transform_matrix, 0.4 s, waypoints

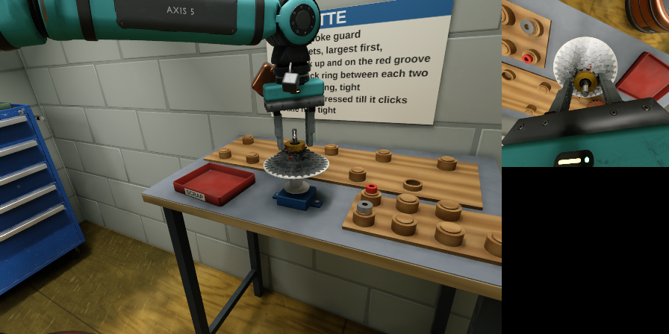R 750 0 144, 0 0 -100, -95 30 0, 50. Base. Camera 473 -503 351, 30 86 -41, 93 -37 -10
matrix: -0.302 -0.953 0.003 0.750 -0.953 0.302 -0.003 0.000 0.002 -0.004 -1.000 0.144; gripper: 0.050
base: 0.000 0.000 0.000

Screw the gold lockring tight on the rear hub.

matrix: -0.547 -0.837 0.001 0.750 -0.837 0.547 -0.003 0.000 0.002 -0.002 -1.000 0.143; gripper: 0.030
